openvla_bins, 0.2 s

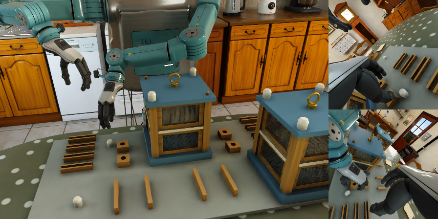R -268 -81 813, 3 88 48, 86 22 -45, 61, tips 15 9 125, 21 84 125, 4 84 125. L -195 42 926, 1 94 33, 12 -33 94, 46, tips 15 -16 125, 21 -77 125, 4 -78 125. Base. Camera 591, -3 -88 -48

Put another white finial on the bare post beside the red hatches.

128 128 128 128 128 128 163 128 128 128 128 128 128 128 128 128 124 148 138 128 125 128 123 128 128 128 128 128 128 128 128 128 128 128 128
